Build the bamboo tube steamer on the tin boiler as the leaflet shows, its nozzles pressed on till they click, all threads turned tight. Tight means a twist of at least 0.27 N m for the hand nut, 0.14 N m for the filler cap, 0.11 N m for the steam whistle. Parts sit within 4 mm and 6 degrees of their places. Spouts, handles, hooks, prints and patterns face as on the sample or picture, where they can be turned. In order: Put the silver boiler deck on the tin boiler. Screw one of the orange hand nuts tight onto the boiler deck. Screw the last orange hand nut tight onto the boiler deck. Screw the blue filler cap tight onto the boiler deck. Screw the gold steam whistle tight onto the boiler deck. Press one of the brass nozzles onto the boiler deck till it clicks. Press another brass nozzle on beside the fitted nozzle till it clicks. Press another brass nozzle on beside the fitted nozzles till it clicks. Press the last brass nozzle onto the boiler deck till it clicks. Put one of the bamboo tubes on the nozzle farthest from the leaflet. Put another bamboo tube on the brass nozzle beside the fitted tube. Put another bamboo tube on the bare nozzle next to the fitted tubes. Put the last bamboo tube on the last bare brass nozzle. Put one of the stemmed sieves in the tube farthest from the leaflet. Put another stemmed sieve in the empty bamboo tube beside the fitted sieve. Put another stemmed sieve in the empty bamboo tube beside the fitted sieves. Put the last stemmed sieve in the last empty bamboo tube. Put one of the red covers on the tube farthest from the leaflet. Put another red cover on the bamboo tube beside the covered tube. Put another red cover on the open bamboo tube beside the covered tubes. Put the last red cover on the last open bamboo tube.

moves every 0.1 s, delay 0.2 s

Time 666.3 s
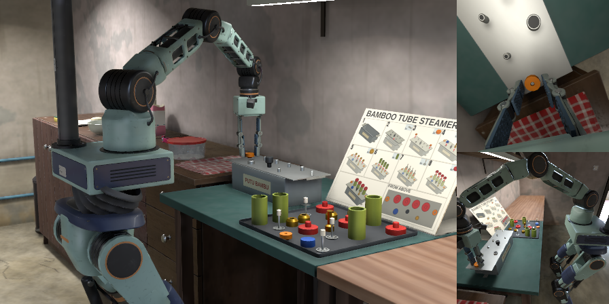C510 R515598808500600500408500460039e480495734

R500501500500446500500e513504493
R499501500500445500500
R500500499500446500500
R500499500500446500500
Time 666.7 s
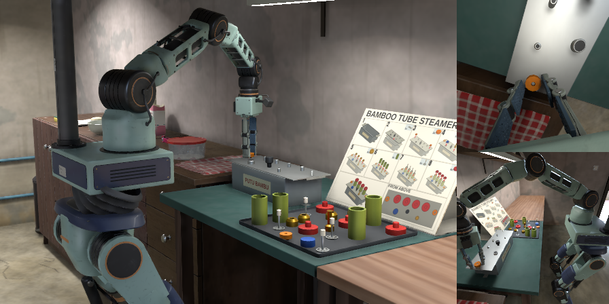C510 R515599808500600500468500405039e485496731

R500500500500445501500
R500500500500445501500
R500501500500448500500
R500500500500458500485
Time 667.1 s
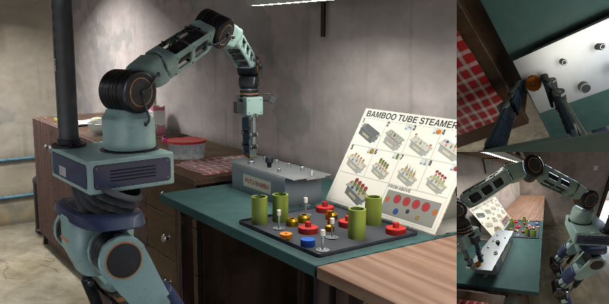C510 R515598808499600500548500412039e489497729

R500500500500493500500
R501500500500529500500e498498500
R499500500500547500500
R499500500500553500500
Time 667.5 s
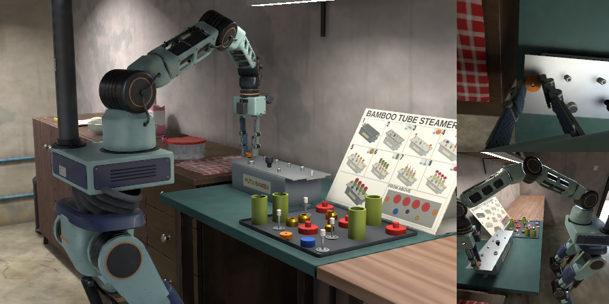C510 R515598808500600500573500432031e491499728

R499500500500555500493
R499500500500552500504
R499500501500538500500
R499500501500525500500
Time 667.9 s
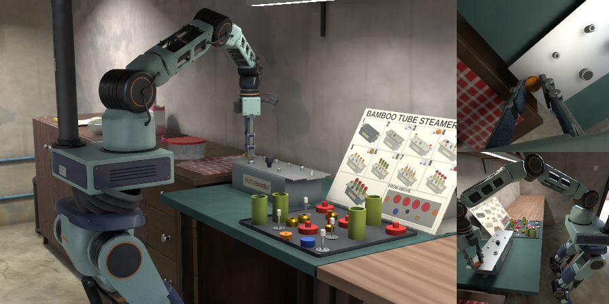C510 R515598808500600500502500400030e488497730

R500500500500490500500
hold
R501500500500491500500
hold
